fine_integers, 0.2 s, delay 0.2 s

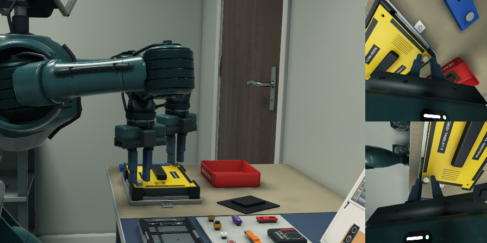R 301 -94 63, 0 0 -100, 92 40 0, 23. L 420 107 62, 0 1 -100, 83 56 1, 23. Base. Camera 160 -1318 371, 19 97 -14, 98 -19 3
30053,-9380,6318,17225,26224,-49,2341,42007,10741,6233,14666,27772,136,2340,0,0,0

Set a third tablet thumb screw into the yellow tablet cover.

32116,-14105,9568,17020,26433,-104,2341,41997,11875,9205,5483,30929,134,2340,0,-1,0
